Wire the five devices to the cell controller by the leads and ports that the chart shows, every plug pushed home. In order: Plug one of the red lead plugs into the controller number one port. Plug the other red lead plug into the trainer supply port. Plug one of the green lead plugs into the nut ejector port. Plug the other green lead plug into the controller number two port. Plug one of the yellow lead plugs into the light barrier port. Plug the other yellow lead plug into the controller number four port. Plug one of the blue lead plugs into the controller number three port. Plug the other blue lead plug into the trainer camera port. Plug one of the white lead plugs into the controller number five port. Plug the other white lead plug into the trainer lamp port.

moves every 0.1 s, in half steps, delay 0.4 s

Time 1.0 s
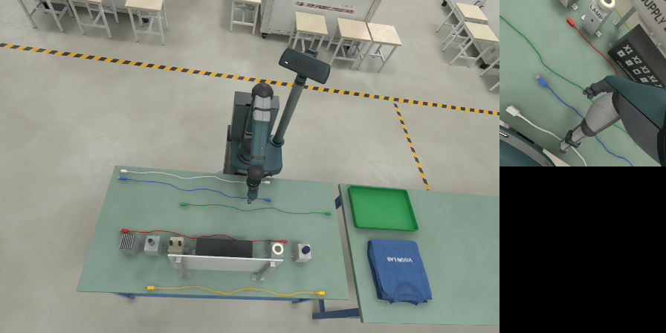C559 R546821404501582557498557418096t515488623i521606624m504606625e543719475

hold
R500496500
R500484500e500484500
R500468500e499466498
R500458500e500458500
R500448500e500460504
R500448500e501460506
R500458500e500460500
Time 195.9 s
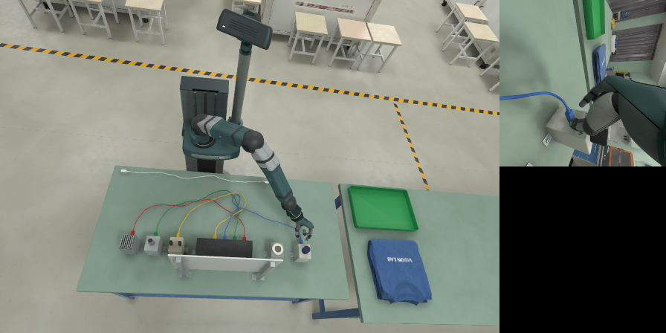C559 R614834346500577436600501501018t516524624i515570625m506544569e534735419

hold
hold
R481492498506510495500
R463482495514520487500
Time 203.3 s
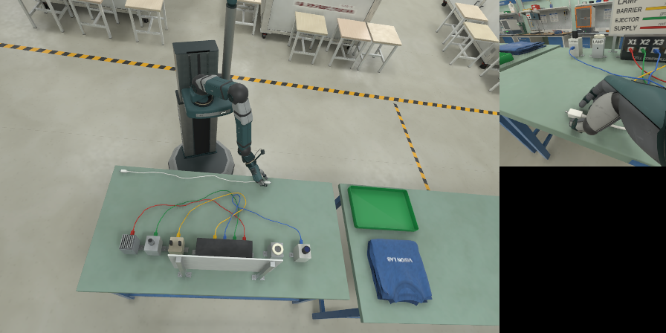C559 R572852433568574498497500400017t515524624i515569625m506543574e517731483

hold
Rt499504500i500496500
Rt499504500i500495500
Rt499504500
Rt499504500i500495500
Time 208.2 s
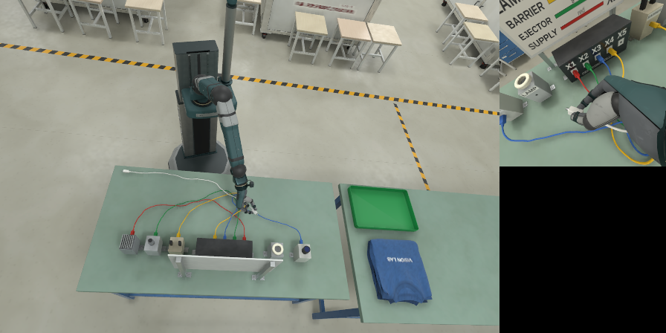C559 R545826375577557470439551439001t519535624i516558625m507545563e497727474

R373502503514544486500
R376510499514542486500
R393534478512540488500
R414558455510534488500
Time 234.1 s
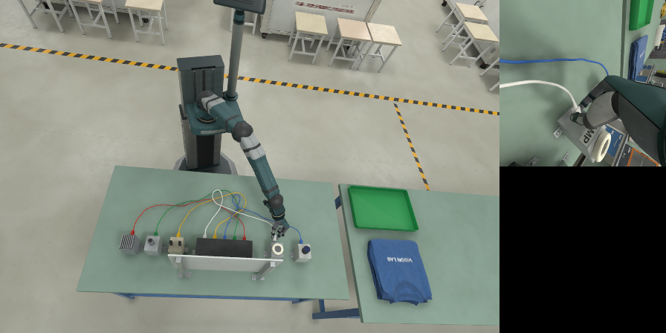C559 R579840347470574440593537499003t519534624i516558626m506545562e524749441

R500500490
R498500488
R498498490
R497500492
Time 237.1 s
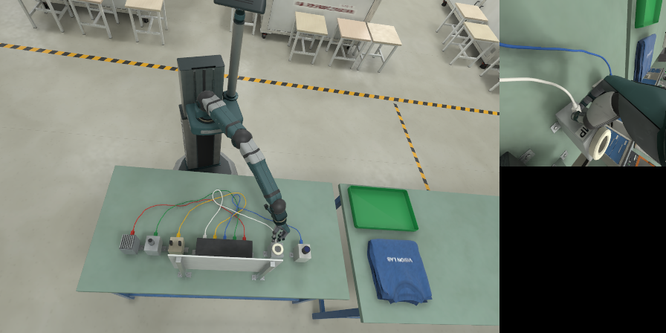C559 R579840342468575442591542503001t519536624i517560626m506545562e525759438

R501496504t497490500i498509498
R506480513498498500500i499506499m500499508
R514460524500496500500i499500500m500499507
R515452528500496500500t499500501m500500506
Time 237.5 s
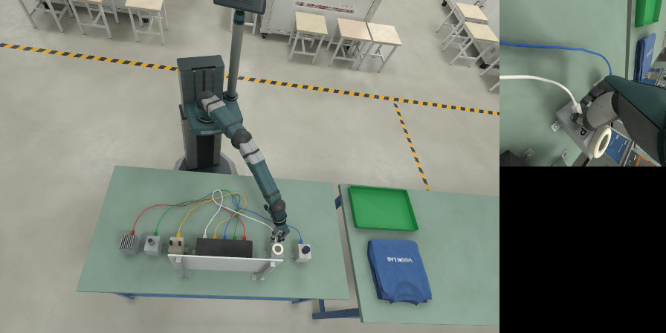C559 R578840341468575442591542503007t518533624i516564626m506545563e524759438

R512456524500496500500m500500502
R509470517m500500502
R505484509
hold
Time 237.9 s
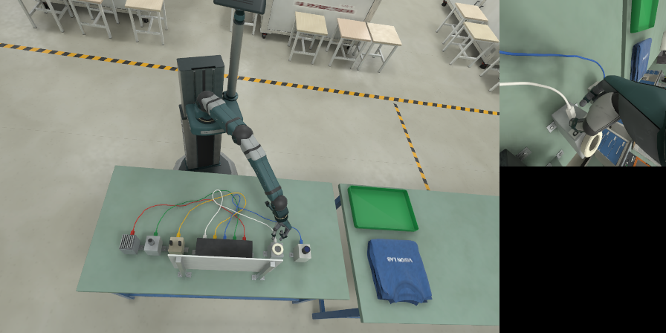C559 R581833346469574441591542505018t516524624i515571625m506543572e525750441

hold
R496476515500498500500t499496500i500503501
R492448530t499485499i500514500
R490424540500498500500t500485500
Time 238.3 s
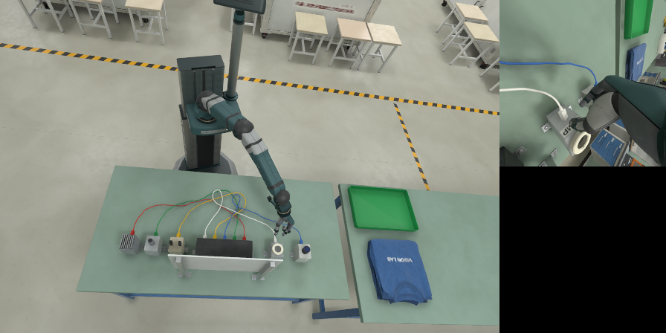C559 R582828348470574440591542506017t515525625i515570625m506543573e525746443

R489416544
R489418544502498500500
R488424540
R491438532500498502500
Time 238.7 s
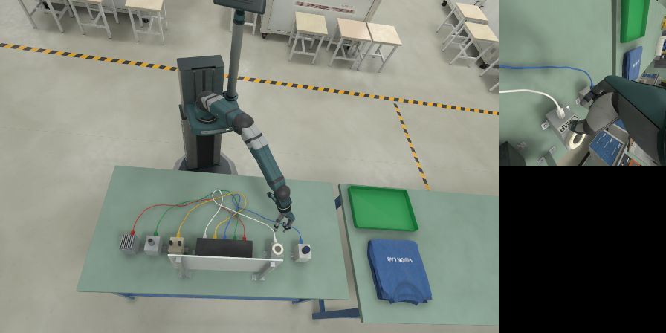C559 R581821353471574440591542507029t515517624i515578626m506543574e524739446

R496454525500498502500
R498472514
R499486506
R498496502
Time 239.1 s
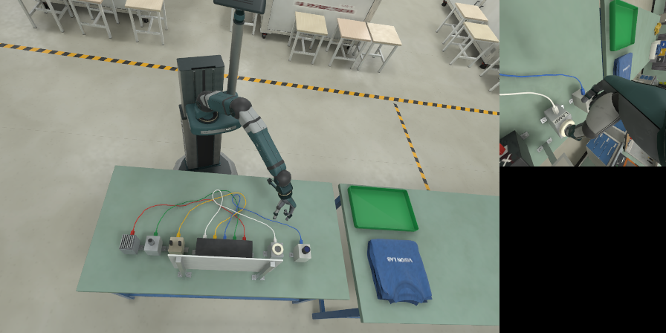C559 R579802362472574439591542509040t515509625i515584625m506543574e518721456

R498500500500500500500
hold
hold
hold
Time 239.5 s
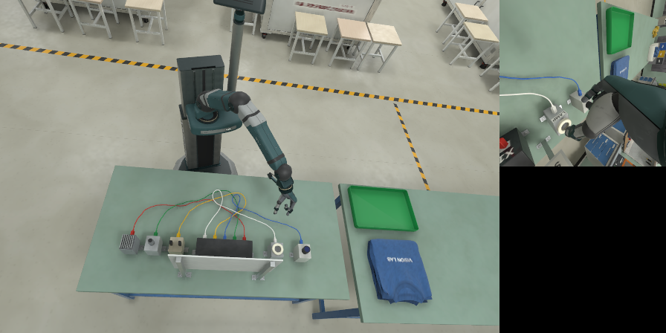C559 R579798365472574439590542510040t515509625i515584625m506543574e517719458

hold
hold
hold
hold
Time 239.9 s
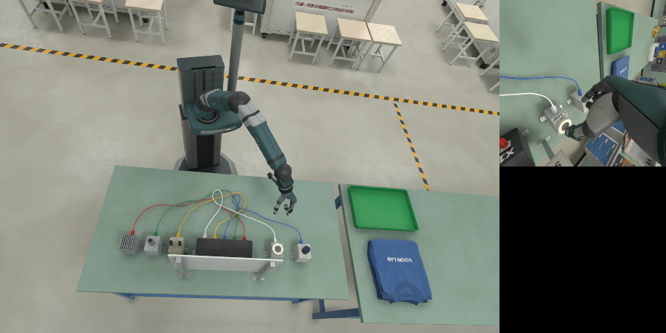C559 R578798365472574439590542510040t515509625i515584625m506543574e517718458

hold
hold
hold
hold
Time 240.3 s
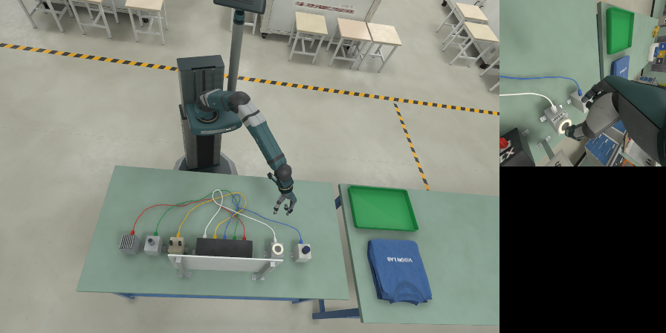C559 R578798365472574439590542510040t515509625i515584625m506543574e517718458

done
